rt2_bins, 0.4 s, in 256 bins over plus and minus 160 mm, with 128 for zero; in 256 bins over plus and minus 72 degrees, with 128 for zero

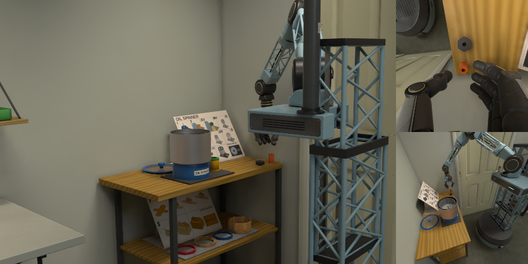R 594 -492 122, -5 -4 -100, 98 -21 -4, 43, tips 0 -34 176, 30 33 178, 0 32 178, -30 32 178. Camera -914 1640 569, 68 -72 -15, -73 -68 -2

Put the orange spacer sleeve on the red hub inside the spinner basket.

0 127 117 107 128 128 129 182 128 128 128 128 128 128 128 128 128 128 128 128
